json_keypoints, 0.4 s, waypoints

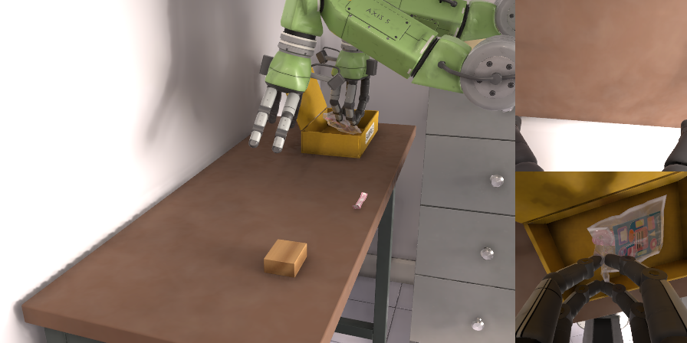R 615 19 849, 8 0 -100, 3 -100 0, 0, tips 18 -4 147, 18 11 147, -18 4 147, -18 -6 147. L 571 355 893, 18 20 -96, -48 87 8, 126, tips 18 101 127, 18 -102 129, -18 -101 130, -18 102 129. Base. Camera 20 1076 1175, 59 -73 -35, -78 -62 -3
{"right": {"points": [604.9, 18.8, 968.9, 614.6, 28.7, 849.2, 615.3, 8.7, 849.3], "thumb": [18.3, -3.9, 147.2], "index": [18.4, 11.4, 147.4], "middle": [-18.4, 3.6, 147.2], "ring": [-18.4, -5.8, 147.1]}, "left": {"points": [548.6, 331.1, 1008.4, 535.4, 418.2, 899.0, 606.1, 291.0, 886.7], "thumb": [18.4, 100.9, 127.4], "index": [18.4, -101.7, 129.0], "middle": [-18.4, -100.5, 129.8], "ring": [-18.4, 102.5, 128.8]}, "base": [0.0, 0.0, 0.000]}

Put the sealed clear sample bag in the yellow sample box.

{"right": {"points": [605.0, 32.3, 944.8, 615.0, 42.4, 825.3, 615.7, 22.4, 825.3], "thumb": [18.5, 20.1, 132.4], "index": [18.4, -23.9, 126.1], "middle": [-18.4, -29.3, 124.6], "ring": [-18.4, 26.4, 125.3]}, "left": {"points": [548.6, 331.2, 1008.4, 535.4, 418.4, 898.9, 606.2, 291.1, 886.7], "thumb": [18.4, 100.9, 127.3], "index": [18.4, -102.2, 128.4], "middle": [-18.4, -102.4, 127.9], "ring": [-18.4, 102.6, 129.1]}, "base": [-0.2, 0.2, 0.000]}
